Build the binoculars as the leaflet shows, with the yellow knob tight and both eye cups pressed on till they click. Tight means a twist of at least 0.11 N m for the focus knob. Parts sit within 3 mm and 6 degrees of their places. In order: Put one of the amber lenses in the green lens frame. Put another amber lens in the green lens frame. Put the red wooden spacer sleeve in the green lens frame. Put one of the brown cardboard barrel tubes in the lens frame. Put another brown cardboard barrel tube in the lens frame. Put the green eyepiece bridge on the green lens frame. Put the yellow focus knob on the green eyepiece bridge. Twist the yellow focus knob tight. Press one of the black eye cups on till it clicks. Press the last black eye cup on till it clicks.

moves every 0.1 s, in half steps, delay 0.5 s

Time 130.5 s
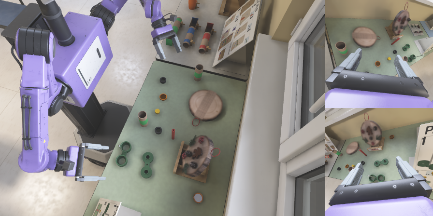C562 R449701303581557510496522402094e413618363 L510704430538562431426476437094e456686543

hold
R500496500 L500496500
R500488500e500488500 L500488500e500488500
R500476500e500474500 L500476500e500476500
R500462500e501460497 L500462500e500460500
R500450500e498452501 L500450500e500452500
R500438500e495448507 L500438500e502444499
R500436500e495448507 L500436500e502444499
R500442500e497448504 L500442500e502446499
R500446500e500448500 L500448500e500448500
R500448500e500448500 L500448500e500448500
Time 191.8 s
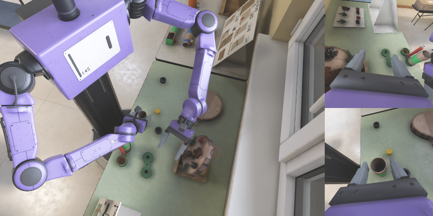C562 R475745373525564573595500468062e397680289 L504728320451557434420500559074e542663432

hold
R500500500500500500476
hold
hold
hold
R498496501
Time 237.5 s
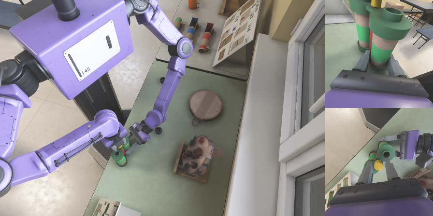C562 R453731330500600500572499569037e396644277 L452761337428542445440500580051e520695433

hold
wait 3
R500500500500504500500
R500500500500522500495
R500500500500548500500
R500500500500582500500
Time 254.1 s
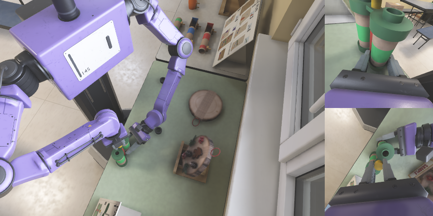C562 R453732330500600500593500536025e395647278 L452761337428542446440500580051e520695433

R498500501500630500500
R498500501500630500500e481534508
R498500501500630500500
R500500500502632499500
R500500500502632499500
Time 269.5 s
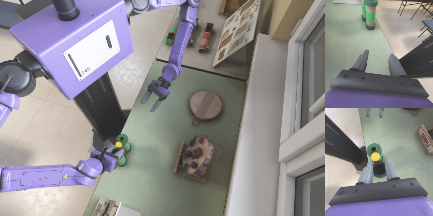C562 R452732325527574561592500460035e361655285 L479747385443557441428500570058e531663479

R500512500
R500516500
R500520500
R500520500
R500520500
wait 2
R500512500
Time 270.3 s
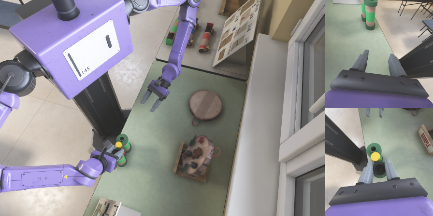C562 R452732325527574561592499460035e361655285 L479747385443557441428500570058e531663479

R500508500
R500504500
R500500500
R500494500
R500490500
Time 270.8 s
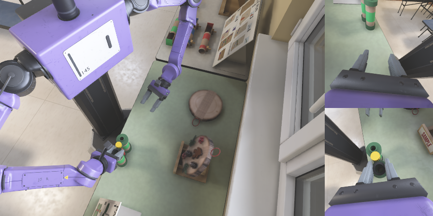C562 R452733325527574562592500460035e362656285 L479747385443557441428500570058e531663479

R500488500
R500488500
hold
hold
hold
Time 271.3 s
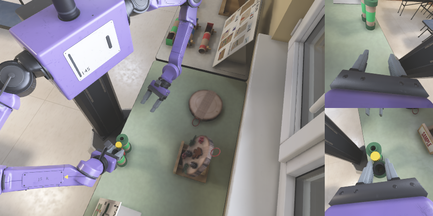C562 R452733325527575561592500460035e361655285 L479747385443557441428500570058e531663479

hold
hold
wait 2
R501502502
hold
R500506500
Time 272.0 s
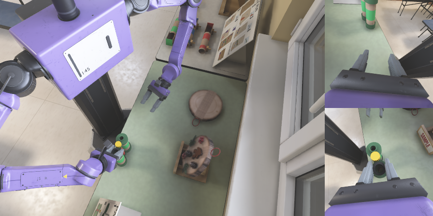C562 R452731325527575561592500460035e361655285 L479747385443557441428500570058e531663479

R500508500
R498508501
R498506501502500499513
hold
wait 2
L501500502
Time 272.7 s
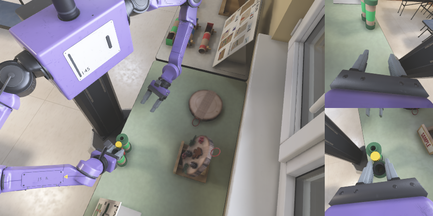C562 R452732325527575561592500460035e361655285 L479747385443557441428500570058e531663479

R499496498 L502500508501498497500
R498488496 L508500519503496496500
R499478494 L514502538506494494500
R498468492 L522504557510492493500
R495460487505502497500 L529504578512490489500
R492456481511502496500 L535504593514488488500
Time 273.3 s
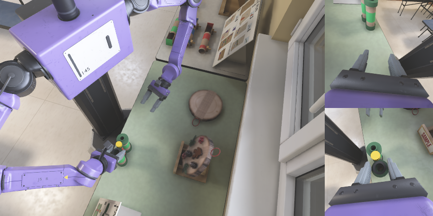C562 R451733325527574562592500460048e361655285 L479747385443557441428500569058e531662479

R492458477517502493500 L538504604516486487500
R492462473520502491500 L541506612518484488500
R493470474522502490500 L543506613519484485500
R494478476522502490500 L544504615520484487500
R496486484519500492500 L542504611518484488500
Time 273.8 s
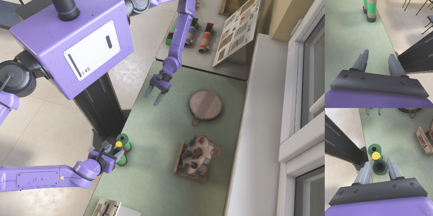C562 R451727323528573562591499459048e359653285 L484748396450564442424500565058e529656485

R496492489513500495500 L540504608517486489500
R499496494 L535504595516488491500
L531504581514490492500e469458514
L523502558511492494500
L515502540507494496500
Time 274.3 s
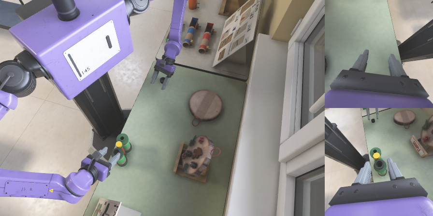C562 R449720318534561572591500458048e355650287 L493749420464576446417500556058e521639496

L507500521
hold
L501500502502500499500
hold
L500500500
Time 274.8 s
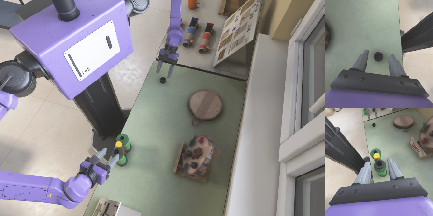C562 R449719317534557574591500458048e355651287 L500749438473583451413500549058e512628501

hold
hold
L498510496
L495520491
L491536484
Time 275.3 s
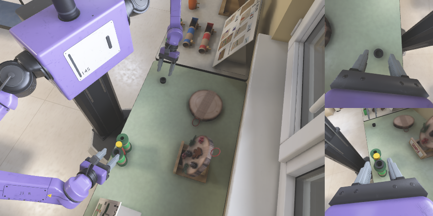C562 R449719317534557574591500458048e355651287 L501749440474584452412500548058e512627501

L489546481
L489550479
L488546482
L491536487
L495524491
L497512495
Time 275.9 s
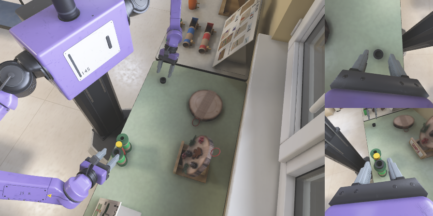C562 R449719317534557574591500458048e355651287 L500753438474584452412500548058e515632500

hold
hold
hold
L500500500500500500460
L500500500500500500460
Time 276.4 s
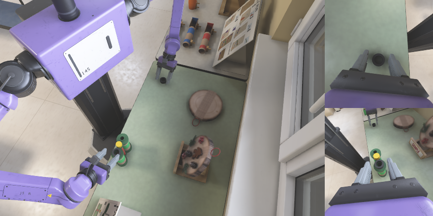C562 R449719317534557574591500458048e355651287 L498761435474584452412500548058e520640497

L500500500500500500460
hold
hold
L500494500
L500488500
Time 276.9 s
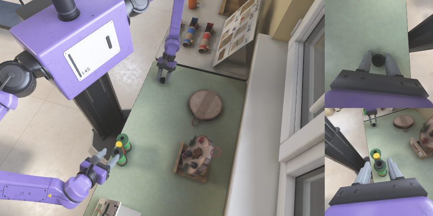C562 R449719317534557574591500458048e355651287 L498762434474584452412500548034e520640497

L502480492500502500500
L506476481500506500500
L511476462500510500500
L515480444500514500500
L510484422498516501500
L505486409500514500500
L492484397500510500500
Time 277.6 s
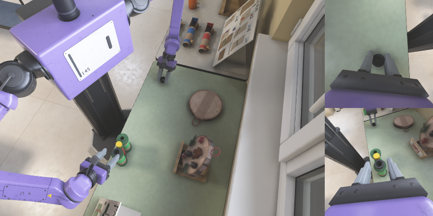C562 R449719317534557574591500458048e355651287 L498760434474584452412500548034e519639497

L478478393
L461468391
L451460393499496498500
L442456393500492500500e516564466
L438456395500490500500
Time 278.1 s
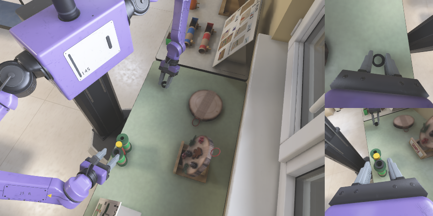C562 R449719317534557574591500458048e355651287 L499756421469584455417500556034e523641494

L437456393500490500500
L437454393499490498500
L439452392499490498500
L437454393499490498500e504596411
L437454393500490500500e497594399
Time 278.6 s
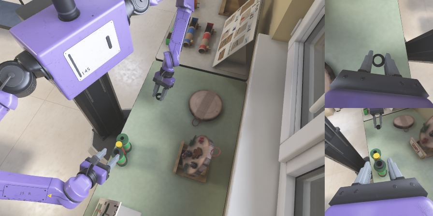C562 R449719317534557574591500458048e355650287 L490748396469584455418500557034e528657486

L435454394500490500500e492588386
L436454396500492500500e489576374
L436454396500492500500e485566367
L437456397500492500500e478552364
L439458401500492500500e473540367
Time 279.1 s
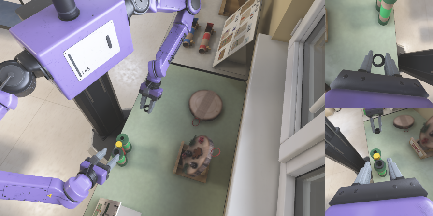C562 R449719317534557574591500458048e356650287 L476739373473584453414500550034e530677468

L447468411500492500500
L455480426497494499500
L468492445497496499500
L478502464498496501500
L487506480
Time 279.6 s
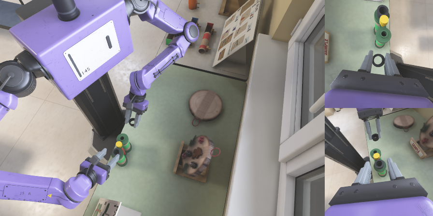C562 R449719317534557574591500458048e356651287 L462729350476584452410500545034e526691440

L493508492
L499508498
hold
hold
hold
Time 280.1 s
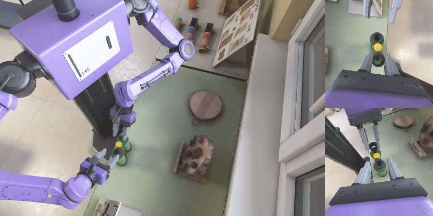C562 R449719317534557574591500458048e355651287 L453726336478584450409500541034e520693425

hold
hold
hold
hold
L501504502
L502508504
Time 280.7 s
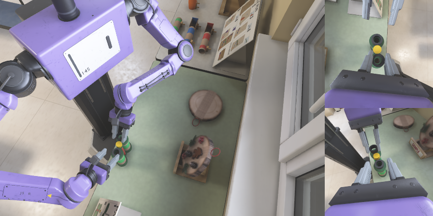C562 R449719317534557574591500458048e355651287 L453727336478584450409500540034e520694425

L502514504502502499500
L502518504
L501520502
L500518500
L502512499
L500508500
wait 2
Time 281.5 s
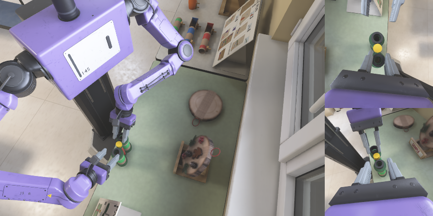C562 R449719317534557574591500458048e355651287 L453730336478584451409500541034e520694426

hold
L500502500
L500504500
L500508500
L500512500
L500516500e491508509
L500520500
L500522500
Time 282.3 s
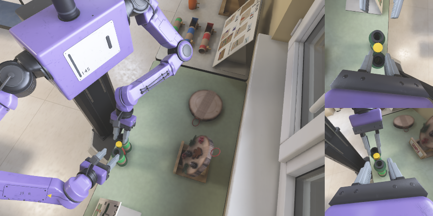C562 R449719317534557574591500458048e355651287 L453732336478584451409500541034e520695427

L500524500
hold
L500522500
L500520500
L500518500
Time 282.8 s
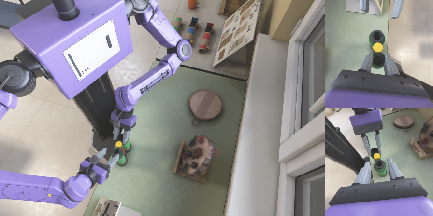C562 R449719317534557574591500458048e356650287 L453732336478583450409501541034e519695428

L500512500
L500506500
L500500500
L500496500
R500498500 L500492500
hold
L500492500
hold
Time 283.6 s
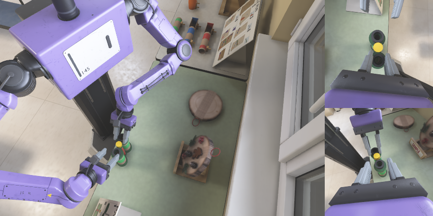C562 R449719317534557574591500458048e356650287 L453733336478584450409501541034e519695428

hold
hold
hold
hold
hold
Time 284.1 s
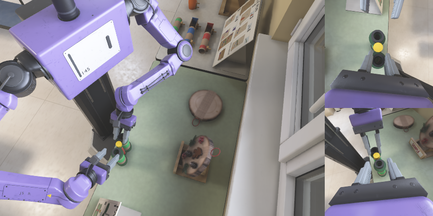C562 R449719317534557574591500458048e355650287 L453732336478584451409500541034e519695427

L499502503
L499504503
L500506500
L500506500498500501514
hold
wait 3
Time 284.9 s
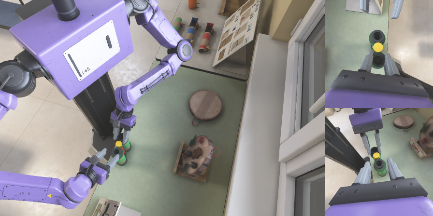C562 R449719317534557574591500458048e355650287 L453732336478584451409500541034e519695427

L501494502
L502488504
L501476506
L499468507498500501500
L497456511492500502500
L493450513487500505500e505500522
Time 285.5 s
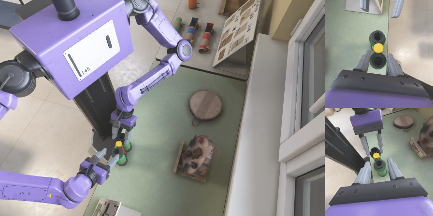C562 R449719317534557574591500458048e355650287 L453732336477584450409500541048e519695428

L488446516480502509500
L482448517474502512500
L477450517469502514500
L476452518467504515500
L477458517469504514500
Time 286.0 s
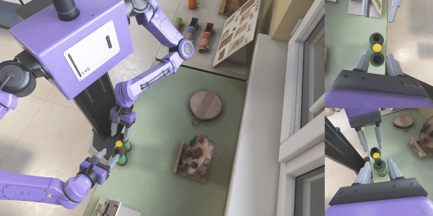C562 R449719317534557574591500458048e355650287 L453725338476582447409500541048e521693429

L483466514474502512500
L487476509480502509500
L489482506487502505500
L495490503493500504500
hold
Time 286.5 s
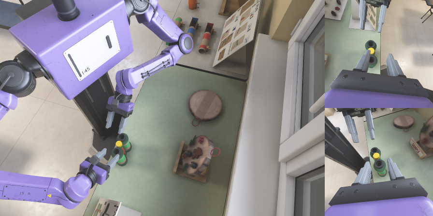C562 R449719317534557574591500458048e355650287 L449714342467566432410500543048e521695441

hold
hold
hold
hold
hold
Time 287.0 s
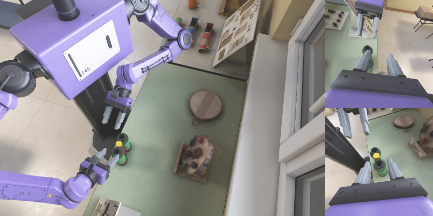C562 R449719317534557574591500458048e355650287 L447710343464558427410500544048e520695446

R496494500500500500503
R490484499500500500511
R482468496
R477454495500500500508
R474446494
R472444495500500500503
R477454496
R485468497
